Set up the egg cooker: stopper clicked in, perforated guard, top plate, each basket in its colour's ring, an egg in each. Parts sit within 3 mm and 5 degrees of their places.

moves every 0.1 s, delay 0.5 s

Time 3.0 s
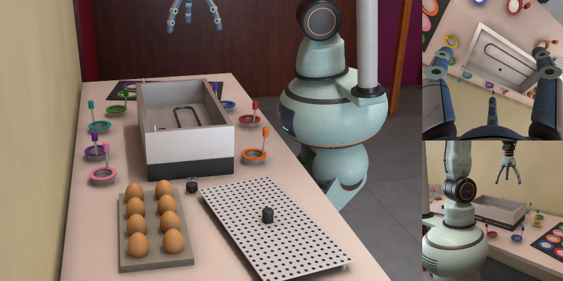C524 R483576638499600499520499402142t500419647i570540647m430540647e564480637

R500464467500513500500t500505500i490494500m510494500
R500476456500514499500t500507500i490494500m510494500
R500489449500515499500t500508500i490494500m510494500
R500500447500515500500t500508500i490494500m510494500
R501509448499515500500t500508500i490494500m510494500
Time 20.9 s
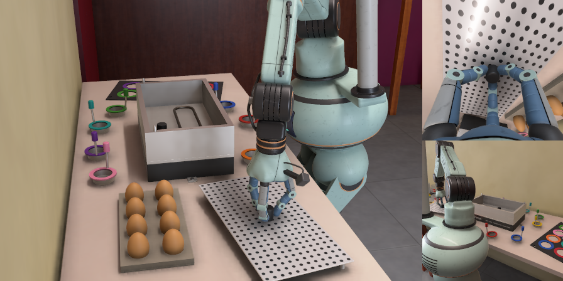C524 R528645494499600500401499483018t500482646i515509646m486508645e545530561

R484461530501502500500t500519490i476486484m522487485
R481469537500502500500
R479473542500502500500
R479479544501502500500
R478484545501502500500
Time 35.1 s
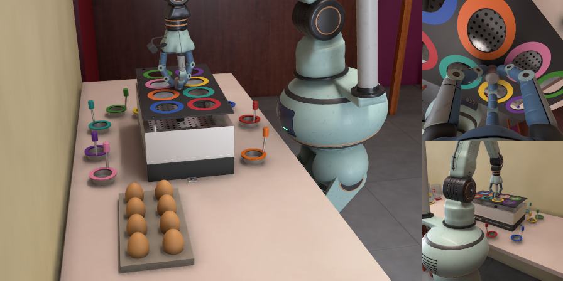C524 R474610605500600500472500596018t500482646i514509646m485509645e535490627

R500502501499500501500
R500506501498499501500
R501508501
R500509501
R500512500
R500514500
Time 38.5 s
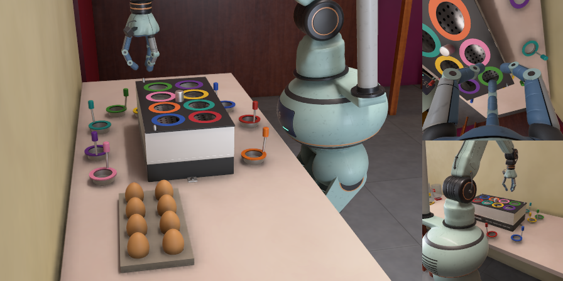C524 R445602621498600501427498568032t500475647i521512646m479512646e520499631

R465518517501482502500
R467520516500483502500
R467522516500483502500
R469526515501483502500
R473528512501484502500
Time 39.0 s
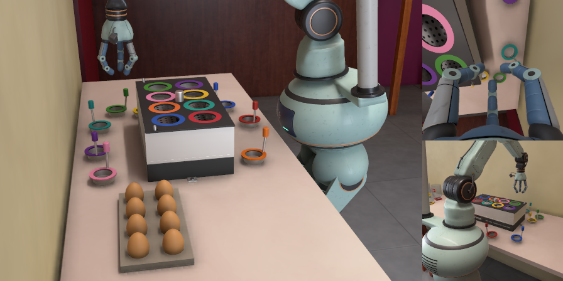C524 R425609631495600502409495540032t500475647i521512646m479512646e505512634

R481526508500489501500
R490519504500494501500
R497510502
R499503500
hold
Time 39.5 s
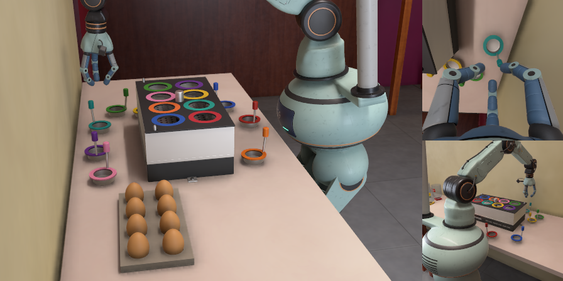C524 R407622640492600501401492508033t500475647i521512646m479512646e492531639

hold
hold
hold
hold
R499512500
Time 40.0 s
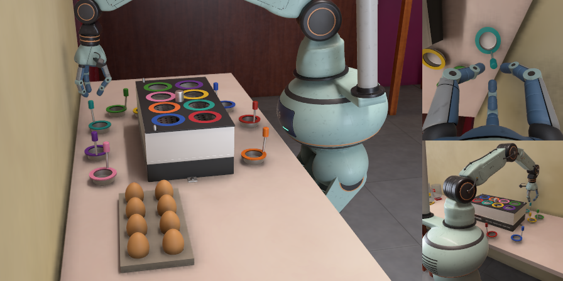C524 R403629642491600500400491500033t500475647i521512646m479512646e490536640

R497524500
R497525500
R499518500
R500509500
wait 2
Rt500507499i496498500m504498500
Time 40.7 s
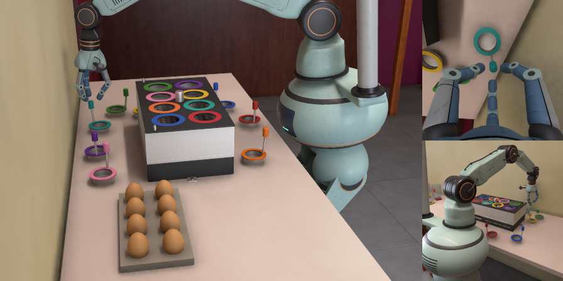C524 R402635642492600500400492500033t500475647i521512646m479512646e488540640

Rt500512499i490495500m510495500
Rt500511500i490495500m510495500
Rt500504500i496498500m504498500
hold
Rt500505497i493495496m507496496
Rt500511495i486491492m514492492
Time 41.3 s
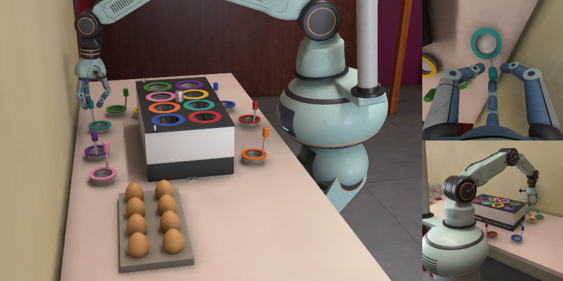C524 R402638642491600500400491500028t500479646i520511646m481511646e487542640

Rt500514493i482489489m518489489
R500499500t500511494i485492491m514492491
R500493500t500508496i488493493m511494494
R500485499
R501472499500498500500m510494494
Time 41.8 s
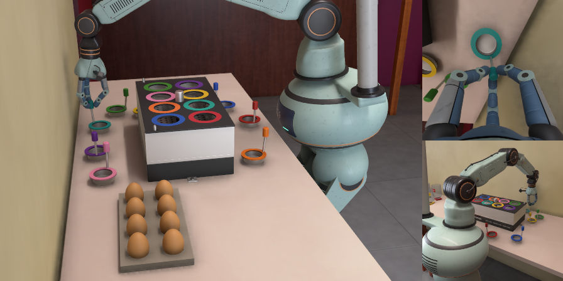C524 R402638642491600500400491500012t500487646i513507646m488507646e487542640

R504460498500496500500t500509495i487493493m511494494
R511452494500492500500t500511494i485492491m513493492
R518454489500489500500t500513493i483491490m515492491
R526455484500487499500i483491489m515491490
R531461482500487499500
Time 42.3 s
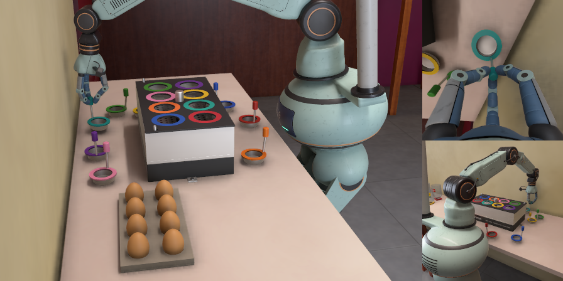C524 R402632641491600500400491499011t500487646i513507646m489507645e489538639

R534463479500487499500m515491491
R537468478499487499500
R539472477499487499500
R541475476500486499500
R543478475500486499500
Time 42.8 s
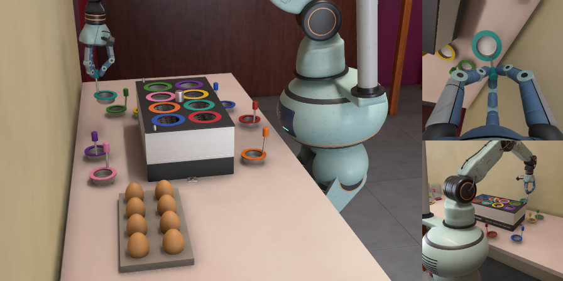C524 R413608635491600499403491479010t500487646i512507646m489506645e501517637

R543481474500487499500
R544485474500487499500
R545488473500487499500
R545491473500487499500
R545495473500487499500
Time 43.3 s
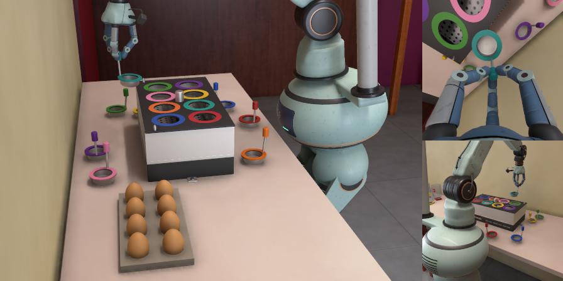C524 R435593622491600496411491455010t500487646i512507646m489506645e520498632

R546500473499486499500
R544506474499486499500
R540517476500488499500
R533526480500489499500
R521526487500493499500
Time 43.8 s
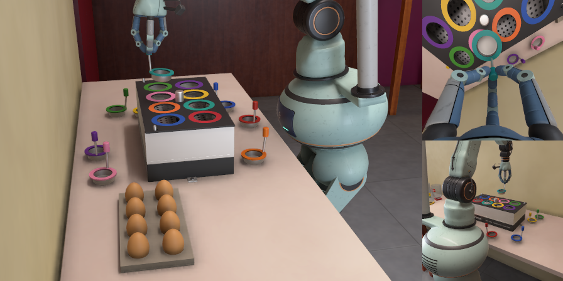C524 R460587607492600495425491435010t500487646i512507646m489506645e540487630

R509520494499497499500
R502511499
hold
hold
hold
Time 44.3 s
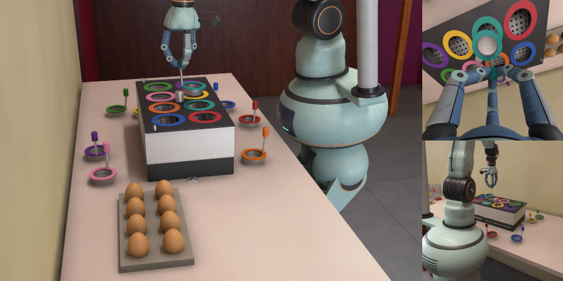C524 R479597595494600494440491420010t500487646i512507646m489506645e547484629

hold
hold
hold
R499502499503501496500
R499504499505502493500
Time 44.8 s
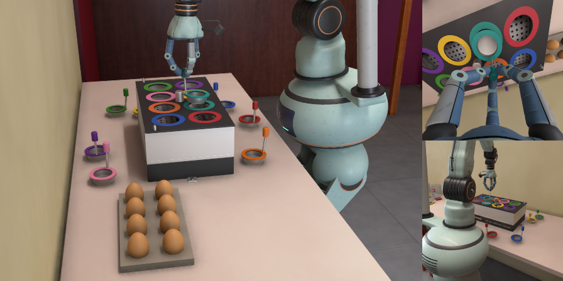C524 R479599595495600493441491420010t500487646i512507646m489506645e546485628

R498505499503502495500
R499506500t500514492m515492491
R501511501
R501515500
R500514500
R500510500
hold
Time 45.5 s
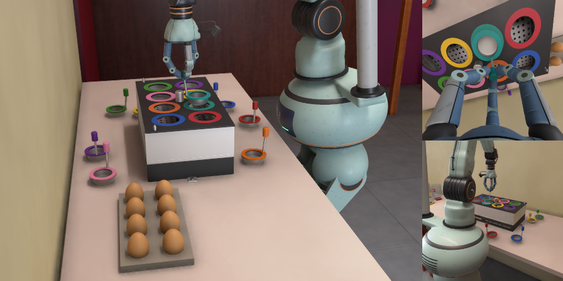C524 R479602594501600497438499421010t500487646i512507646m489506645e541487626

hold
hold
R500500500
hold
hold
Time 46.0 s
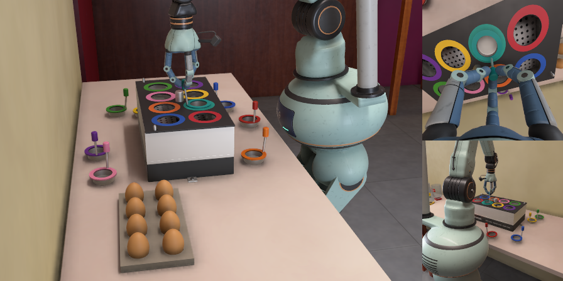C524 R479608595501600497438498421010t500488645i512507646m489507645e538489625

hold
Rt500507496i491495495m507496496
R500499500t500501500i499500500m501500500
R500498500t500498500i502501500m498501500
R500497500t500496500i503502500m497502500
R500493500t500493500i505503500m494503500
R499487500t500493500i506503500m494503500
R495482499i504502501m495503501
R489481498500498500500t500498501
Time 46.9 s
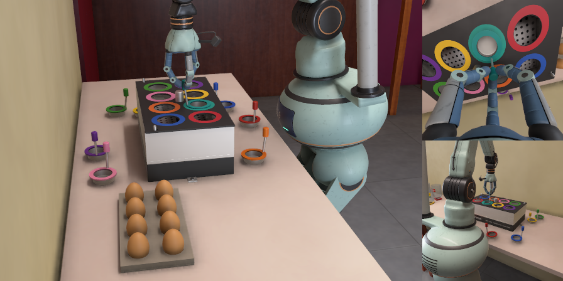C524 R479608595501600497438498421013t500486646i514508646m488507646e538489625

R475491493501493500500t500499501
R461502488502487500500
R454510486502484501500
R453513486502484502500
R454515486502483502500
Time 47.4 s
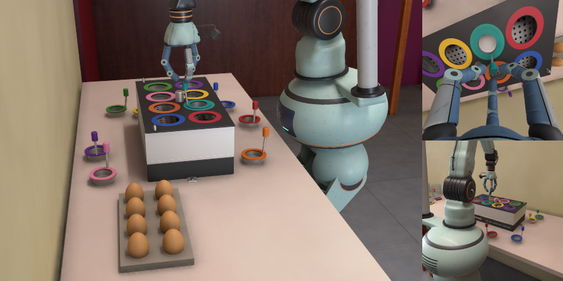C524 R478601594501600497439498421028t500478646i520511647m481511646e540487626

R454517486502482502500
R453519486502482503500
R455520486501483503500
R456523487501483503500
R459526488501483503500
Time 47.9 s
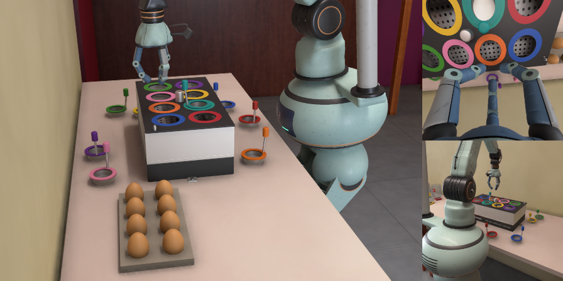C524 R456603588501600501461501408029t500478647i520511647m481511646e522499618

R461530489501483504500
R467532492501485504500
R479527495500490502500
R490520498500495501500
R497510500500498502500
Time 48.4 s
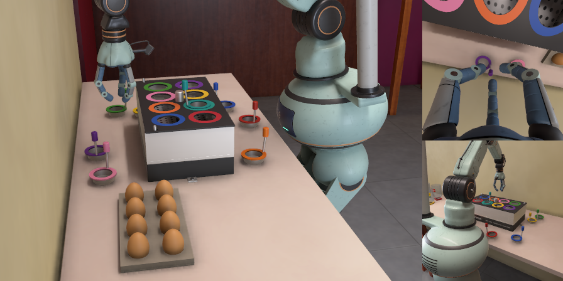C524 R431614581497600503493503400029t500478647i520511647m481511646e504520610

hold
R500500500
hold
hold
hold
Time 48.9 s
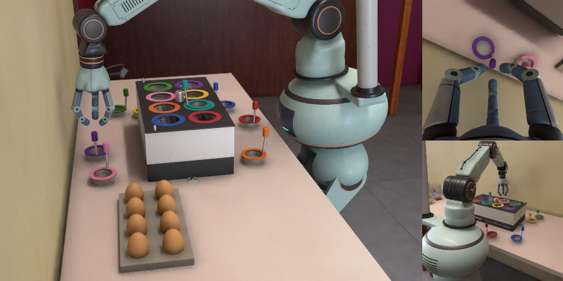C524 R419628578493600504512505401029t500478647i520511647m481511646e497533608

hold
R499507500
R499515499
R498519500
R498519500
R499515501
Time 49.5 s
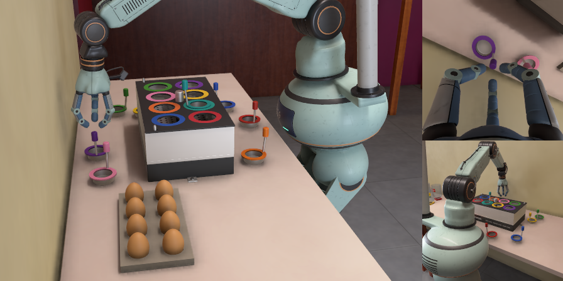C524 R419628578492600504513505401029t500478647i520511647m481511646e497532608

R499510501
R500505500
R500502500
hold
hold
